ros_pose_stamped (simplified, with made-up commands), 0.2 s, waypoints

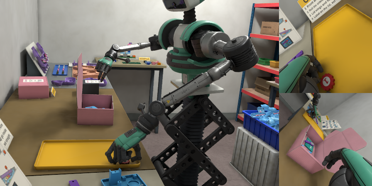R 447 -208 140, 39 26 -89, 15 93 34, 50, tips 15 14 124, 24 79 125, 7 80 126, -10 40 66, -21 39 59. L 405 517 4, -2 -1 -100, -98 -18 2, 31, tips 16 -15 107, 16 -79 107, 6 -43 74, -10 -40 66, -21 -40 59. Base. Camera 546 1434 495, -18 -95 -25, -98 17 6
right_pose: {position: {x: 0.4465, y: -0.2081, z: 0.1400}, orientation: {x: 0.110, y: 0.965, z: 0.154, w: 0.184}}
right_gripper: {position: 0.0503}
right_thumb: {thumb_x: 0.0151, thumb_y: 0.0142, thumb_z: 0.1242}
right_index: {index_x: 0.0236, index_y: 0.0795, index_z: 0.1251}
right_middle: {middle_x: 0.0066, middle_y: 0.0796, middle_z: 0.1255}
right_ring: {ring_x: -0.0098, ring_y: 0.0398, ring_z: 0.0665}
right_little: {little_x: -0.0214, little_y: 0.0392, little_z: 0.0593}
left_pose: {position: {x: 0.4053, y: 0.5173, z: 0.0037}, orientation: {x: 0.767, y: -0.642, z: -0.003, w: 0.010}}
left_gripper: {position: 0.0307}
left_thumb: {thumb_x: 0.0160, thumb_y: -0.0153, thumb_z: 0.1071}
left_index: {index_x: 0.0159, index_y: -0.0786, index_z: 0.1074}
left_middle: {middle_x: 0.0064, middle_y: -0.0433, middle_z: 0.0743}
left_ring: {ring_x: -0.0098, ring_y: -0.0398, ring_z: 0.0662}
left_little: {little_x: -0.0211, little_y: -0.0395, little_z: 0.0592}
base: {forward: 0.0000, left: 0.0000, turn_left: 0.000}

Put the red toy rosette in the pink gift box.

right_pose: {position: {x: 0.4464, y: -0.2082, z: 0.1405}, orientation: {x: 0.107, y: 0.966, z: 0.151, w: 0.179}}
right_gripper: {position: 0.0509}
right_thumb: {thumb_x: 0.0150, thumb_y: 0.0140, thumb_z: 0.1242}
right_index: {index_x: 0.0236, index_y: 0.0796, index_z: 0.1251}
right_ring: {ring_x: -0.0100, ring_y: 0.0398, ring_z: 0.0669}
right_little: {little_x: -0.0208, little_y: 0.0389, little_z: 0.0593}
left_pose: {position: {x: 0.4125, y: 0.5190, z: -0.0003}, orientation: {x: 0.764, y: -0.645, z: -0.001, w: 0.006}}
left_gripper: {position: 0.0308}
left_thumb: {thumb_x: 0.0158, thumb_y: -0.0154, thumb_z: 0.1069}
left_middle: {middle_x: 0.0064, middle_y: -0.0433, middle_z: 0.0744}
left_ring: {ring_x: -0.0099, ring_y: -0.0398, ring_z: 0.0662}
left_little: {little_x: -0.0213, little_y: -0.0396, little_z: 0.0591}
base: {forward: -0.0004, left: -0.0005, turn_left: 0.001}
